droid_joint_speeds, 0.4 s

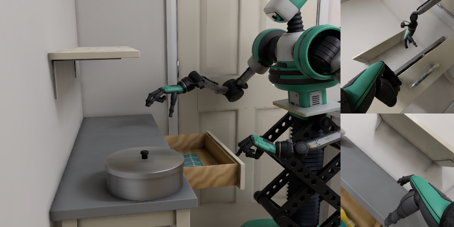R joints 35 34 -36 111 10 -52 37, 605 -106 911, 48 12 -87, 85 21 49, 96, tips 15 -12 123, 24 106 124, 6 106 125, -10 40 66, -21 39 60. L joints -43 12 0 120 -31 27 35, 338 155 773, 74 -31 -59, -55 24 -80, 0, tips 21 -45 80, 18 -48 125, 6 -43 74, -10 -40 66, -22 -39 60. Torso joints 235. Base. Camera 801 1386 1211, -16 -97 -21, -99 16 -2

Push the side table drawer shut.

[0.00, 0.00, 0.00, 0.00, 0.00, 0.00, 0.00, 0.00, 0.000, 0.000, 0.000, 0.000, 0.000, 0.000, 0.000, 0.000, 0.000, 0.000, 0.000, 0.000, 0.000, 0.000, 0.000, 0.11, 0.03, -0.03, -0.05, 0.00, -0.05, 0.03, 1.00, 0.000, 0.000, 0.000, 0.000, 0.000, 0.000, 0.000, 0.000, 0.000, 0.000, 0.000, 0.000, 0.000, 0.000, 0.000, 0.000, 0.000, 0.000, 0.000]
